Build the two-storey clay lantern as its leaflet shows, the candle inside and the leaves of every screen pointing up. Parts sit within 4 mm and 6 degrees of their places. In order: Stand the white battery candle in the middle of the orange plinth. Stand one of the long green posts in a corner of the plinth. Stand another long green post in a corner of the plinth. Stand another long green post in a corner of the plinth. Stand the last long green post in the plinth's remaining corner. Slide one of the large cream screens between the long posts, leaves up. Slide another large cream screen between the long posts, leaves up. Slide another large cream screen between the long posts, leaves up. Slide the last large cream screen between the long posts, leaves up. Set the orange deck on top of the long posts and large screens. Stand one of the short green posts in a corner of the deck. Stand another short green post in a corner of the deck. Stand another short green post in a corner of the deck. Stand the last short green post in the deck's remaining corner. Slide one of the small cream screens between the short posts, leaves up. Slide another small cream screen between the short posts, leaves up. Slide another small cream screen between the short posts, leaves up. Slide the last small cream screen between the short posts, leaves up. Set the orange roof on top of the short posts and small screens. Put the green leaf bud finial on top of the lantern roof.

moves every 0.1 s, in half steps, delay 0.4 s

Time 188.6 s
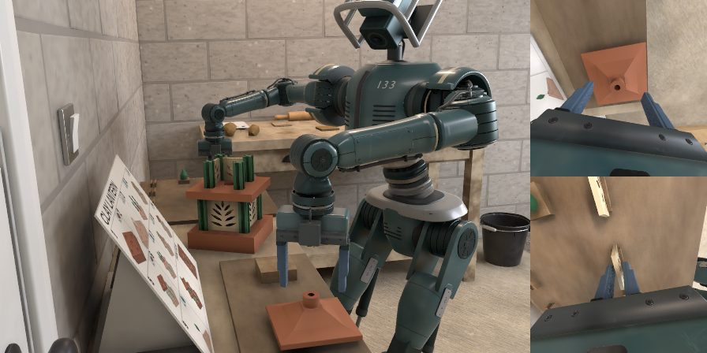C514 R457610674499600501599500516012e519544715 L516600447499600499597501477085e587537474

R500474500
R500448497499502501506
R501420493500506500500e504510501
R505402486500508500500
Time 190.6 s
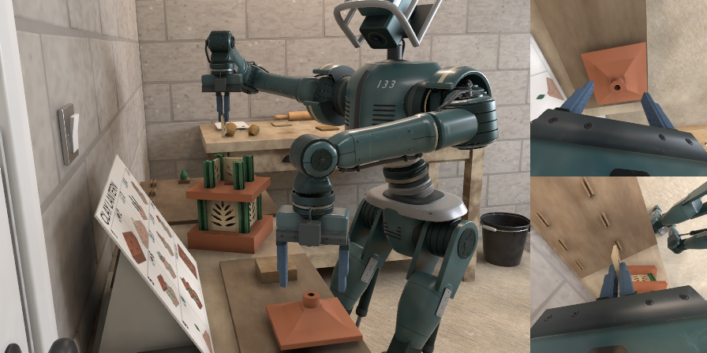C514 R470554622499600502600501490005e487530691 L516600447499600499597501477085e587537474

R529492389500510500500e479464401
R528496388500510500500
R528498388499510501500
R525504397497510500500
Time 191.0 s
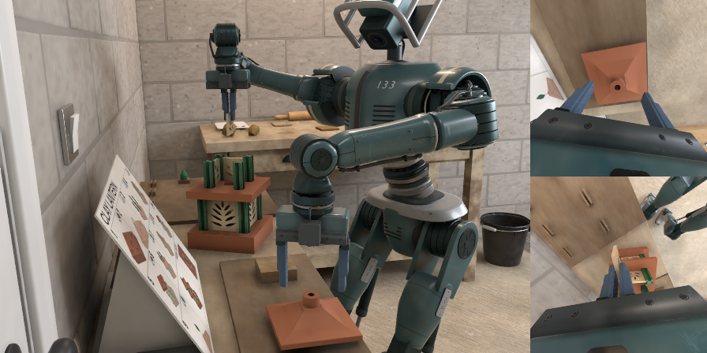C514 R476551598499600501599501483005e478521671 L516600447499600499597501477085e587537474

R522514410499510499500
R515522435
R508526464
R502524486499502501500e500504492
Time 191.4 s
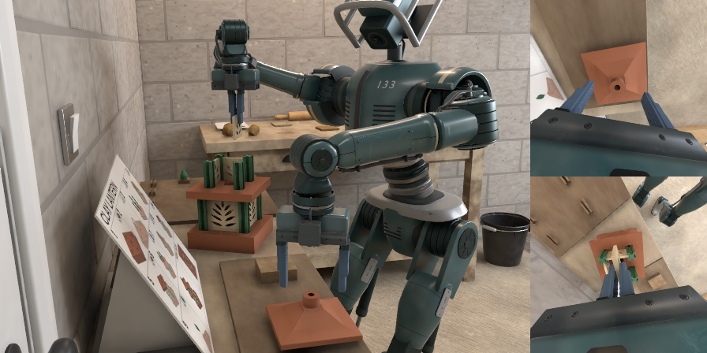C514 R481550575499600501597501476005e474515649 L516600447499600499597501477085e587537474

R501520496e499502501
R500514500e499504501
R499512501e497506503
R499508501e499504501
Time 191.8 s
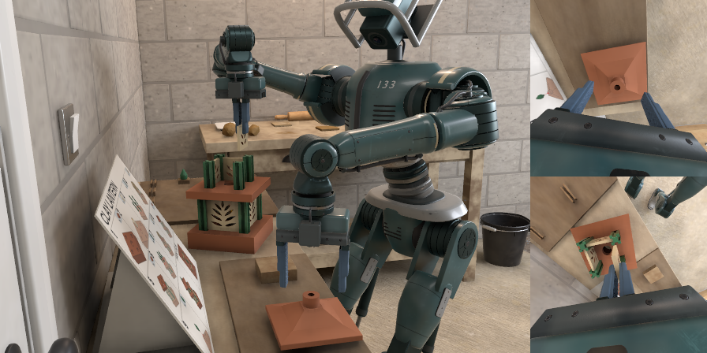C514 R484555563499600501596501472005e474515635 L516600447499600499597501477085e587537474

hold
hold
hold
R499506499
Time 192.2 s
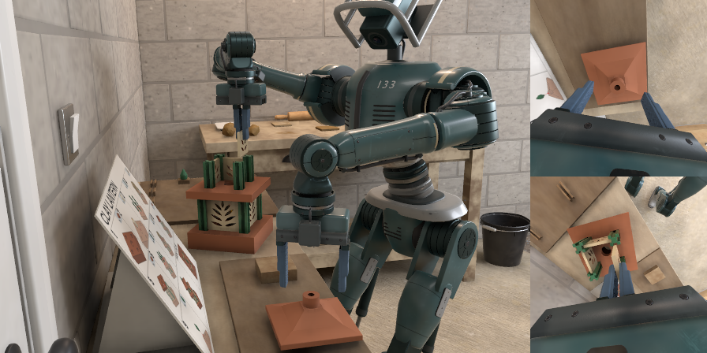C514 R484558563499600501596501471005e474516636 L516600447499600499597501477085e587537474

R499510499501500499500
R500514500
R500514500501500499500
R499518501
R499520501
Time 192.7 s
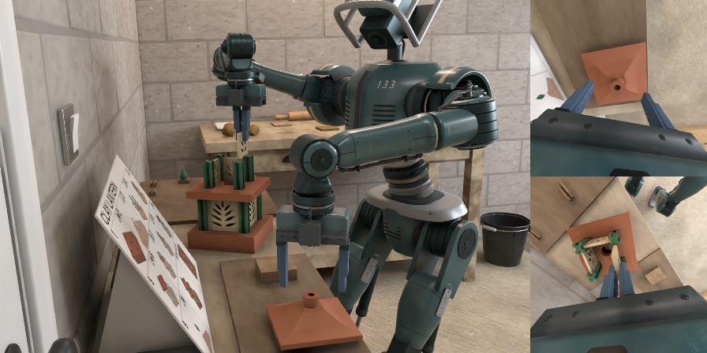C514 R484559563499600501596501471005e474516636 L516600447499600499597501477085e587537474

R500532500
R500542500
R500550500
R500550500
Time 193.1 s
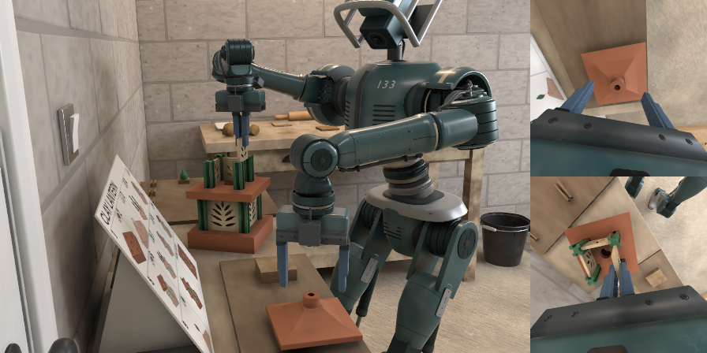C514 R484562563500600502596501471005e473518635 L516600447499600499597501477085e587537474

R500540500e497512503
R500528500
R500516500
R500510500
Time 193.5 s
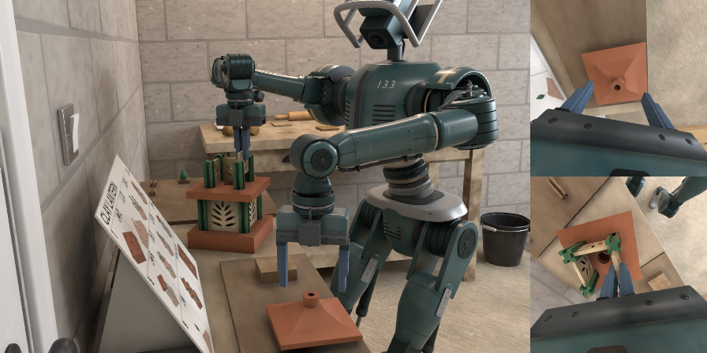C514 R484571563500600502596501471005e472522636 L516600447499600499597501477085e587537474

hold
hold
R500502500500500500525
hold
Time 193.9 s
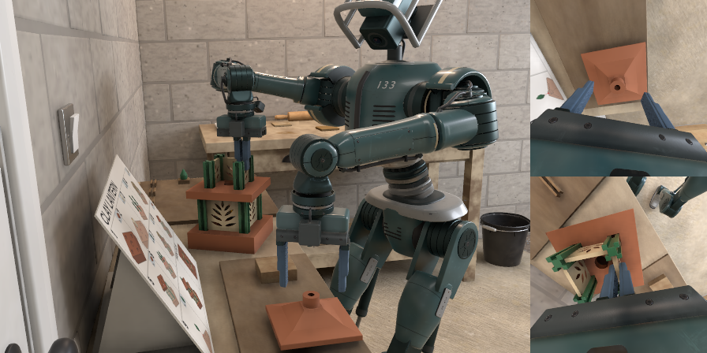C514 R484577563500600502596501471005e472524636 L516600447499600499597501477085e587537474

hold
hold
hold
hold
R500492500
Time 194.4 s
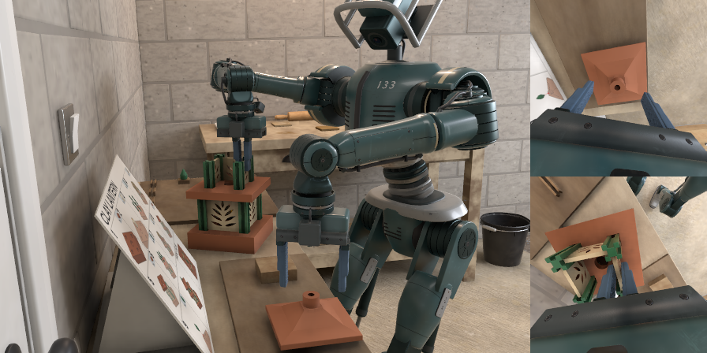C514 R484577563500600501596501472016e472524636 L516600447499600499597501477085e587537474

R500476500
R499462504
R496454513500498500500
R492460536500496500500
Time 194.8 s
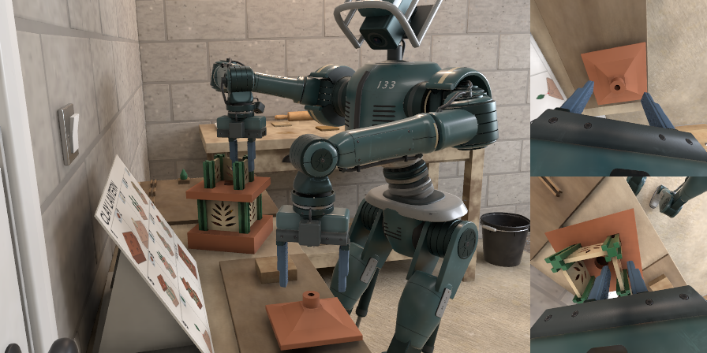C514 R484577563500600502596501471030e472524636 L516600447499600499597501477085e587537474

R485472565500494500500
R479488589500492500500
R477496603500492500500e507508603
R476500608500492500500e516510608
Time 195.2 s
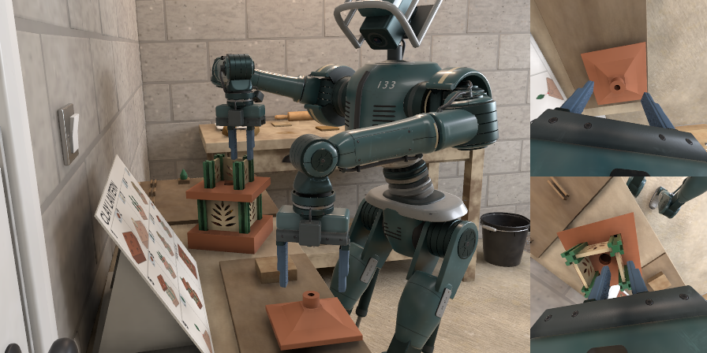C514 R483569565500600501596501472030e472522637 L516600447499600499597501477085e587537474

R475500609501492501500
R475500609503490500500
R473498608501490499500
R475500606500492500500
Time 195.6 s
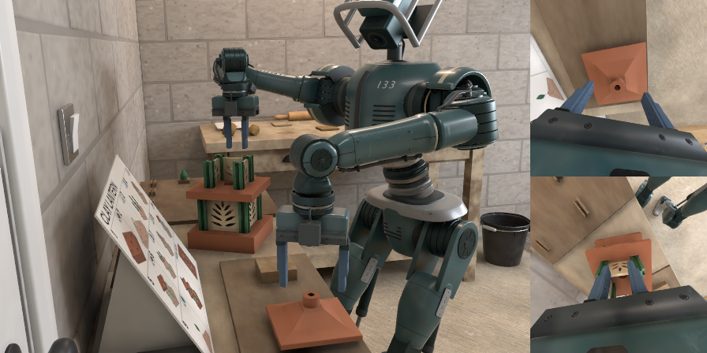C514 R479566584499600501597501477030e473522654 L516600447499600499597501477085e587537474

R475500609501492501500
R475500609501490501500
R475500609501490501500
R475500606501492499500
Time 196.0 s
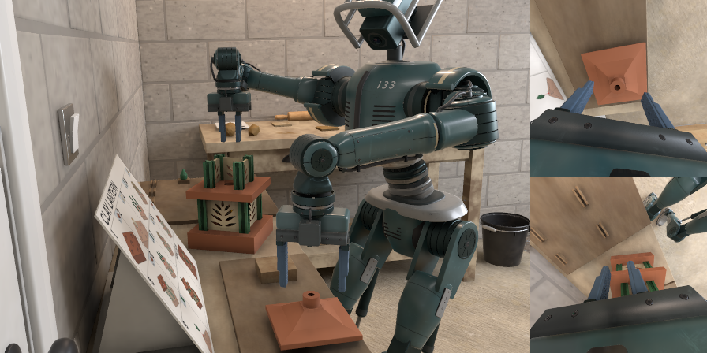C514 R474566607500600501599500484030e479527677 L516600447499600499597501477085e587537474

R475500606501492499500
R473500608501492501500
R475500609501492501500
R473502608501490501500
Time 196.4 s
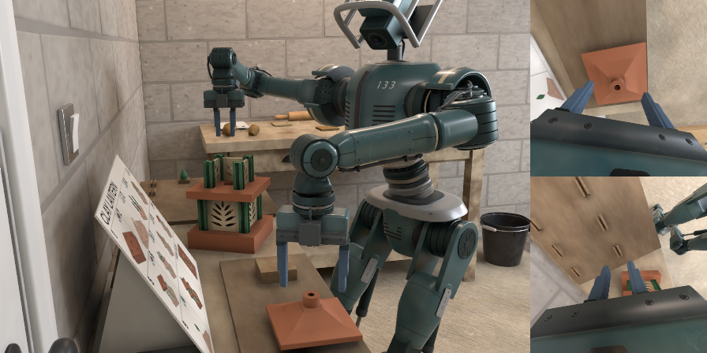C514 R469566630499600501600501491030e491534695 L516600447499600499597501477085e587537474

R473502608501490501500e553524531
R473508608501492501500e550526526
R475514609501492501500e548514524
R476524605501490501500e551498524
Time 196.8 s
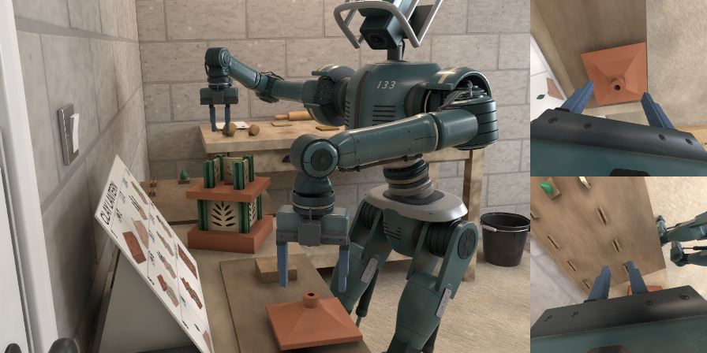C514 R464566653500600501600500497030e504539707 L516600447499600499597501477085e587537474

R476536602501490501500e548484521
R477548595501492501500e545478519
R478562585501492501500e535484512
R481578569501490501500e525492509
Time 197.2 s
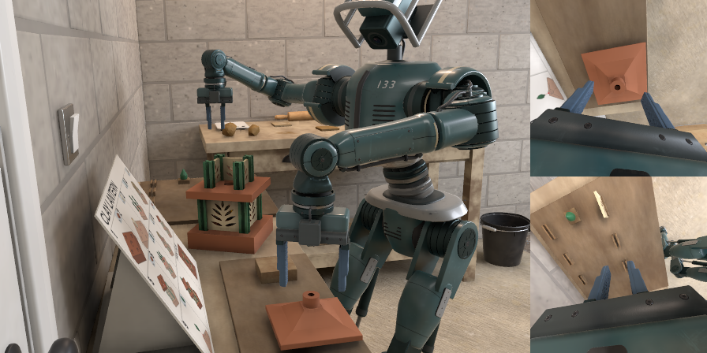C514 R459569675499600501600501503030e515544713 L516600447499600499597501477085e587537474

R485592553500490500500
R491590537500492500500
R494574519
R497554506501496501500
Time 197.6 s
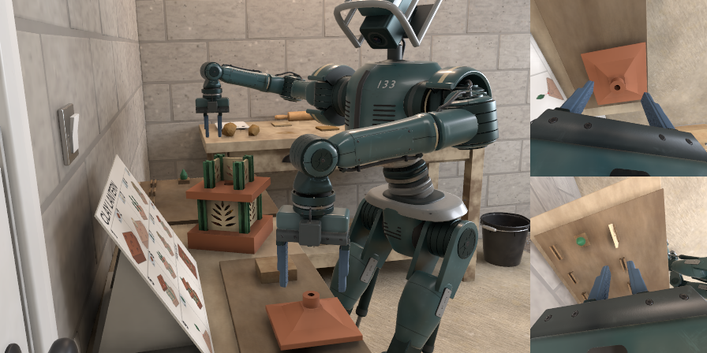C514 R455580695500600501600500510030e524541717 L516600447499600499597501477085e587537474

R500534500
R501518499
R500510500
R499506499
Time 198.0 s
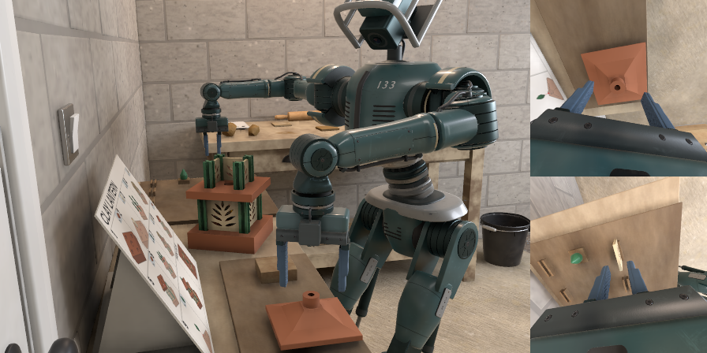C514 R453597702500600501599500515030e526540718 L516600447499600499597501477085e587537474

R499504499
hold
hold
hold
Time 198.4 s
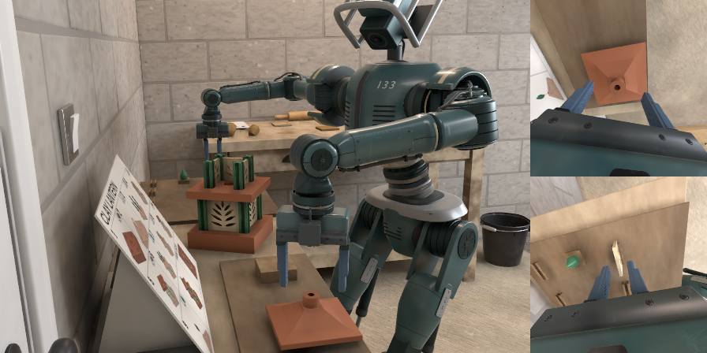C514 R453601702500600501599500516030e526540718 L516600447499600499597501477085e587537474

R500506500
R499516501
R499528501
R497534500
R499532499
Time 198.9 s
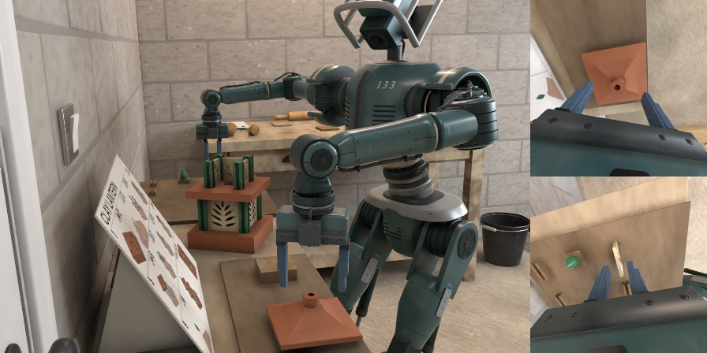C514 R453601701499600501599500516030e526540718 L516600447499600499597501477085e587537474

R500526500
R501516501
R501508501
hold
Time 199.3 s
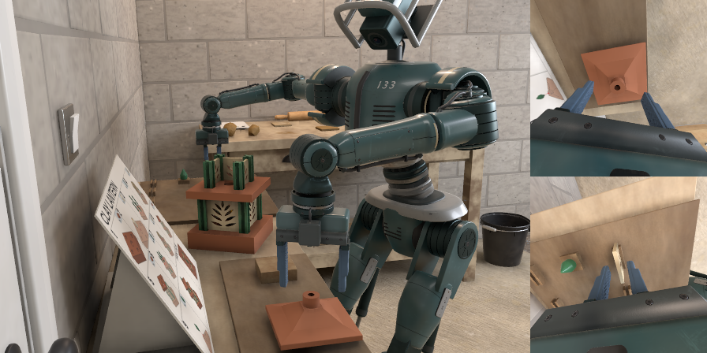C514 R453607702500600501599500516030e525540717 L516600447499600499597501477085e587537474

hold
R500500500
hold
R500500500499500501476
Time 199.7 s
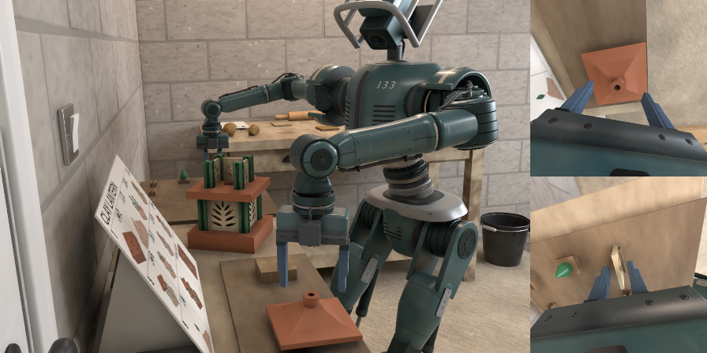C514 R453610702499600501599500516030e525540717 L516600447499600499597501477085e587537474

hold
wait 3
R500500500500500500497
R500498500e499506501
R500484500e501506501
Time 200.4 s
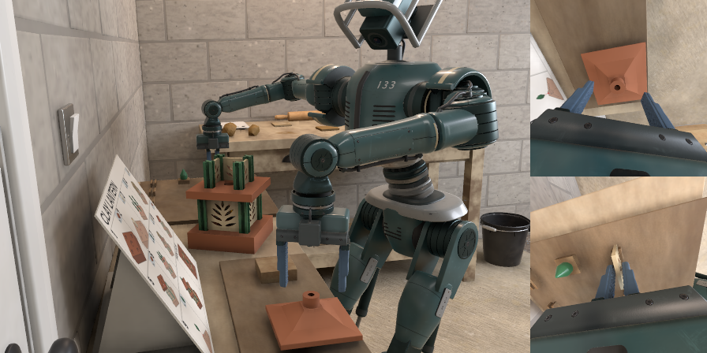C514 R453610702499600501599501516010e525540717 L516600447499600499597501477085e587537474

R500466497500500500506e504504501
R502444486500494500500e503500503
R504432469500488500500
R508432443501482499500
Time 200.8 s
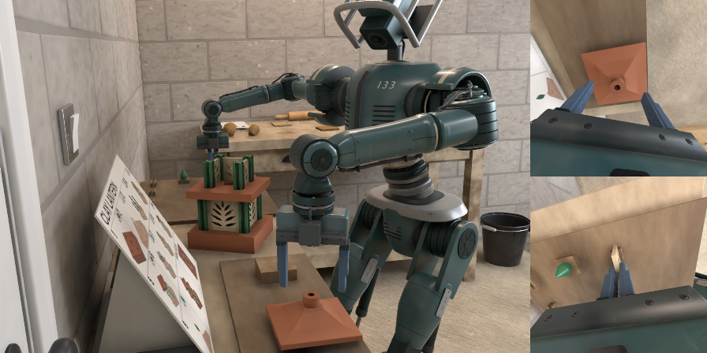C514 R453610702499600501599501516005e525540717 L516600447499600499597501477085e587537474

R512442417501480499500
R514458397500478500500
R515472390499476499500
R518480387499476499500
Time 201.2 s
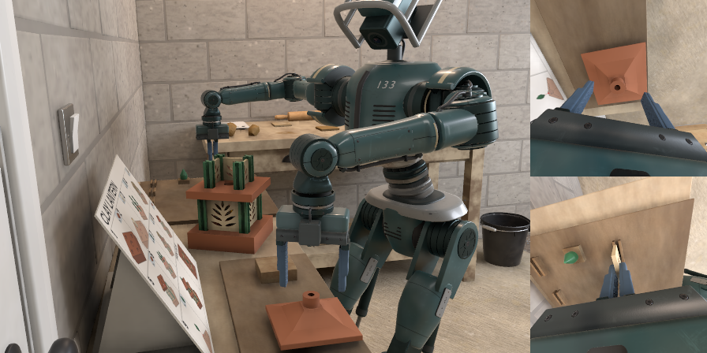C514 R453600699499600501598501520005e526540718 L516600447499600499597501477085e587537474

R516486389499478499500
R516492386499478499500
R516496386499476499500
R516498389500476500500
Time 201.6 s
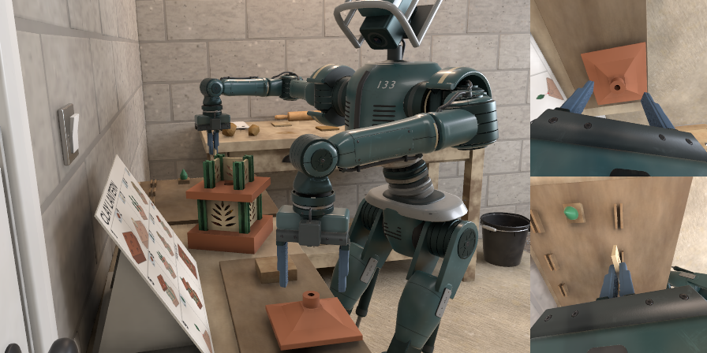C514 R456590679499600501594501535005e521539716 L516600447499600499597501477085e587537474

R515498396500478500500
R511500421499484499500
R508498449499490499500
R503484476500494500500
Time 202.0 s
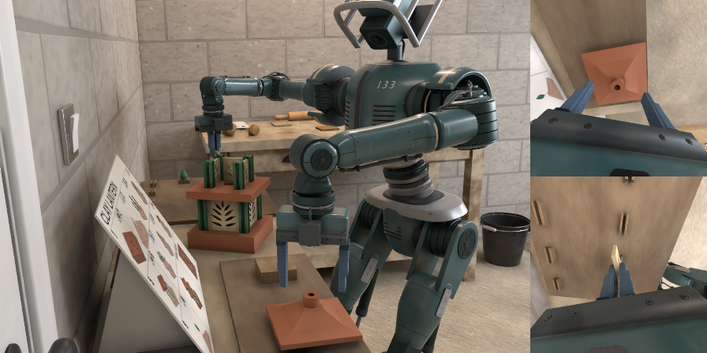C514 R459588655499600501586500550005e509539710 L516600447499600499597501477085e587537474

R502466489500494500500
R501440487500490500500
R503418479500484500500
R506410460500482500500
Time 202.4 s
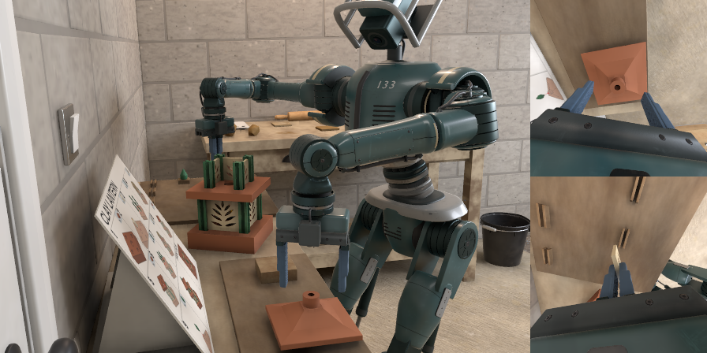C514 R461588638499600501580500561005e498540703 L516600447499600499597501477085e587537474

R508416443500482500500e455472449
R510426426500480500500e447464434
R512436414500480500500e448462426
R515450406501480499500
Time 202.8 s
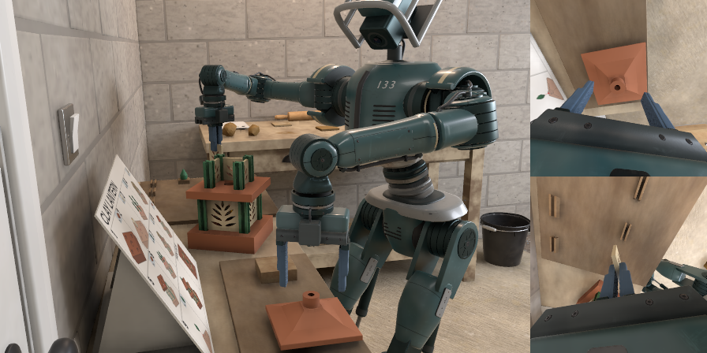C514 R462576634499600501575500567005e494539699 L516600447499600499597501477085e587537474

R514460403500480500500e460456419
R516468399499480499500e470444417
R517472397499480499500e475450414
R517480394500480500500e481454410
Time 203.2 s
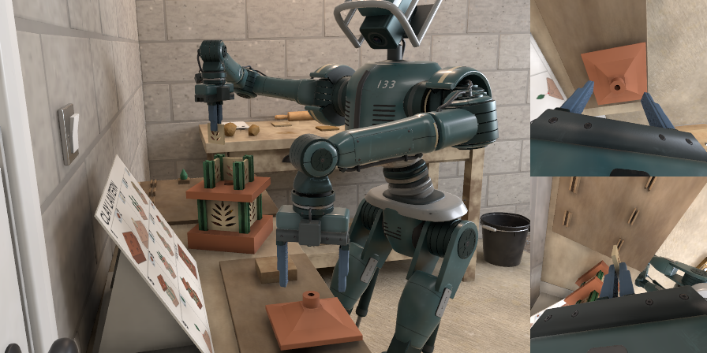C514 R464560620499600501564500576005e484532686 L516600447499600499597501477085e587537474

R515486393499480501500e488456409
R515490393499480501500e492464404
R515494393497482500500e495480404
R515500393499482499500e499488402
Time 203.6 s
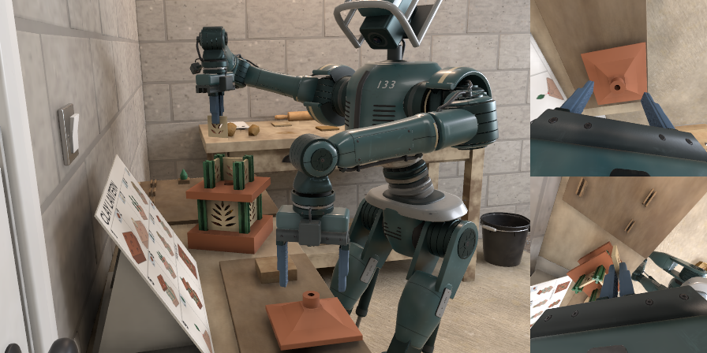C514 R467552599500600501553499585005e476522668 L516600447499600499597501477085e587537474

R514504400500482500500
R513512420499484501500
R508522440499488501500
R504526466497494500500
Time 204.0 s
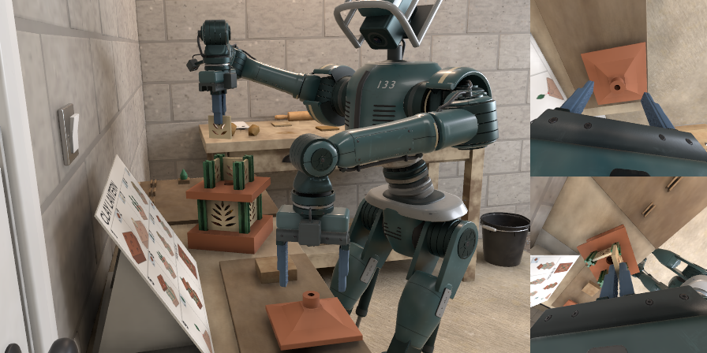C514 R470550576499600501540499592005e474515648 L516600447499600499597501477085e587537474

R501524484
R500520497
R500516500500500500500
R500512500
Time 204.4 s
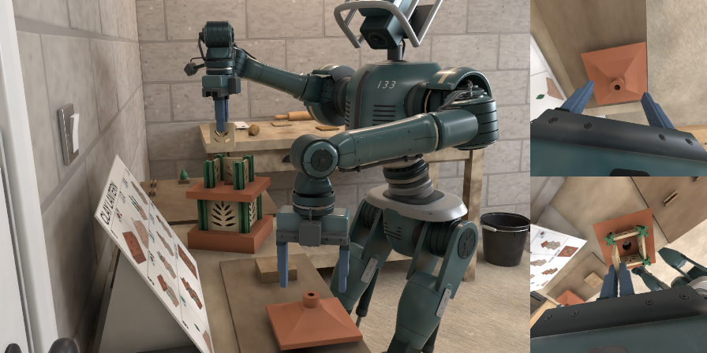C514 R473552559499600501529499596005e475515631 L516600447499600499597501477085e587537474

R500508500
hold
hold
hold
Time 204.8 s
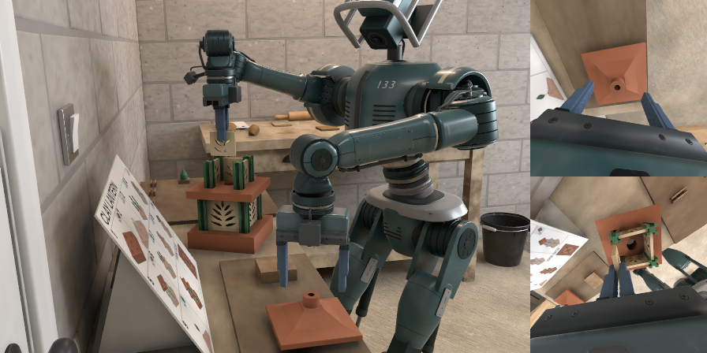C514 R473557556499600500529500596005e475517630 L516600447499600499597501477085e587537474

R499504501501498501500 L497510500500498500462
R497510503 L496520502
R499514501 L497532500
R500516500 L499534499
R500516500 L500526500
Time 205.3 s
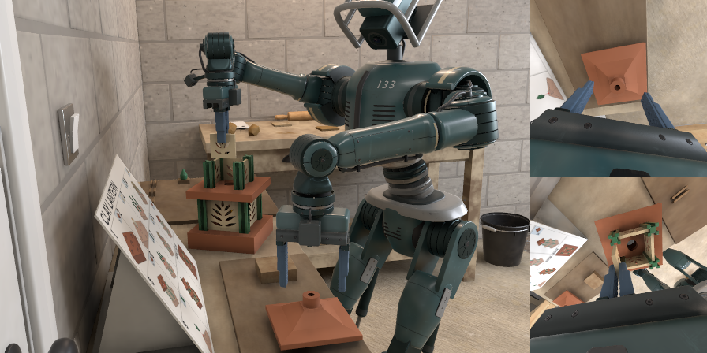C514 R473558556499600500529500596005e474517630 L516600447499600499597501477085e587537474

R500520500 L500512500
R500532500501500499500e497508503 L500504500
R501544501
R500550500
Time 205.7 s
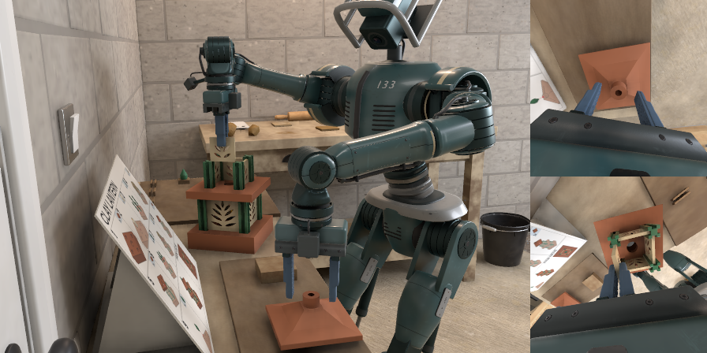C514 R473560557499600501528499596005e474519630 L516606447499600499598501478055e586540475

R500550500
R500540500
R499526501
R500514500
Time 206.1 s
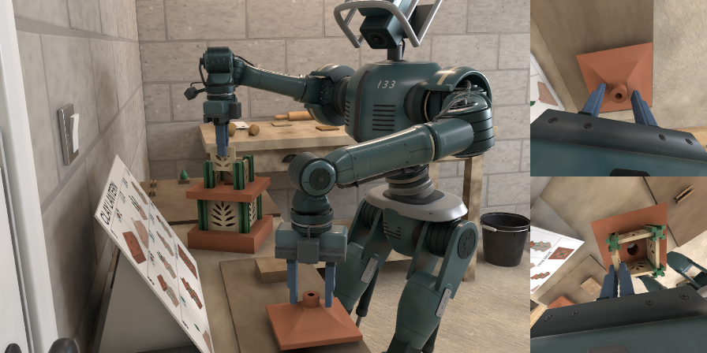C514 R473567557499600502528499596005e473521630 L516607447499600499598501478047e585540475

R500508500
hold
hold
hold
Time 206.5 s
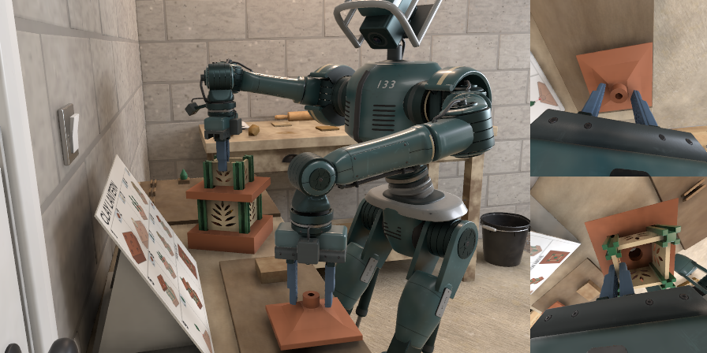C514 R473576557499600502528499596005e472525631 L516607447499600499598501478047e585541475

hold
hold
L500502500
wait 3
R500502500500500500539 L500500500501500499472
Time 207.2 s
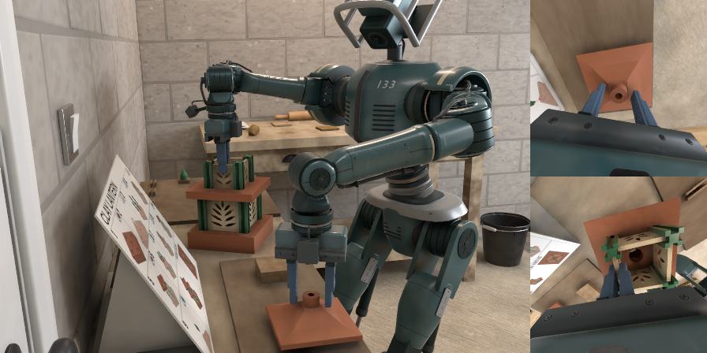C514 R473576557499600502528499596005e472526631 L516607447499600499598501478047e585540475

hold
hold
hold
hold
hold
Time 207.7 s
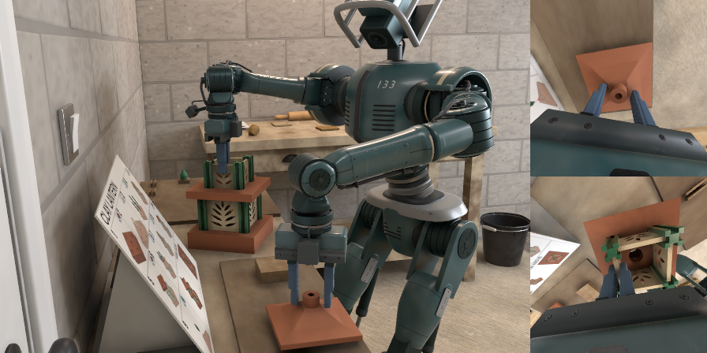C514 R473577557499600502528499596011e472526631 L516608447500600500598500478039e585541475

hold
L500500500499500501490
R500490500 L500490500
R500472500 L500474500
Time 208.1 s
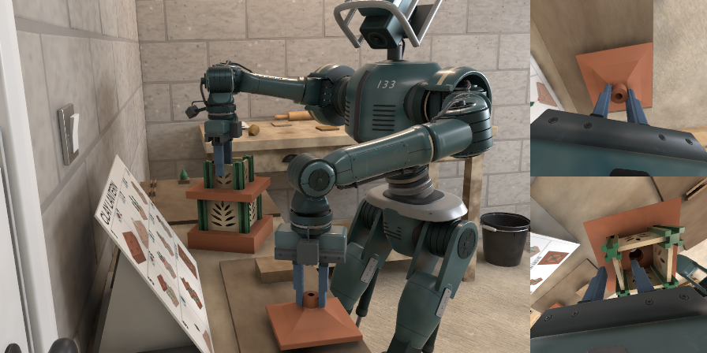C514 R473577557499600502528499596044e472526631 L516608447500600500598500478026e585541475

R499456507 L499444504500504500500
R497448519499502501500e504474514 L496412510500506500500
R487454542500506500500e502472540 L493388520500508500500
R476464572500510500500e498484568 L490386532500510500500
R467476597500512500500e497500591 L484392545500510500500
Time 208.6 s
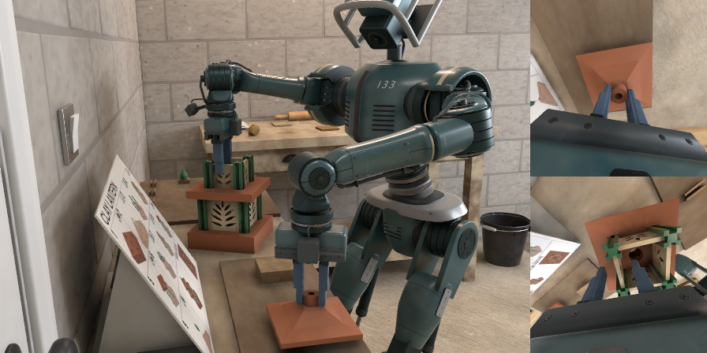C514 R473574557499600502528498596044e472525631 L516606447500600499598500478026e586540475

R466486607500514500500e501506598 L479402559500510500500
R465494608500514500500e507512600 L476410569500510500500
R464498610500514500500e514512598 L475418579500510500500
R464500610500514500500 L472428585500510500500
